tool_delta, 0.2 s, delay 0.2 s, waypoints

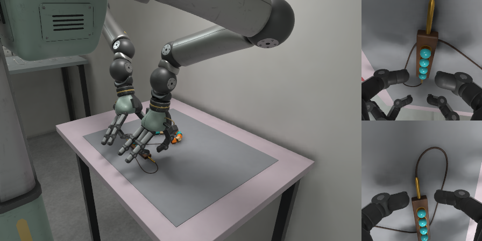R -80 449 703, -15 98 -10, -76 -17 -63, 28, tips 0 -24 129, 23 101 131, 0 22 131, -23 102 130. L -147 441 782, 21 91 -37, 77 7 63, 29, tips 0 24 129, 23 -102 130, 0 -22 131, -23 -100 132. Base. Camera 487, 1 43 90, 100 -2 0

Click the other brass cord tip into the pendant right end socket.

R526506444500501499501t500499501i500502498m500500500r500500500 L542495430509536497499t500500500i500500499m500500500r500498499 B500500500
